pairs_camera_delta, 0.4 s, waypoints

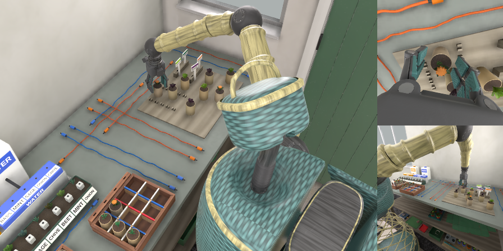R -158 -202 1770, 0 67 74, 86 -38 34, 66. Base. Camera 2060, 1 -67 -75

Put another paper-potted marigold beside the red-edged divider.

position x=+0 y=+0 z=+0 rotation rx=+0.6 ry=-0.6 rz=+0.0 grip=-24 | base forward=+0 left=+0 turn_left=+0.0
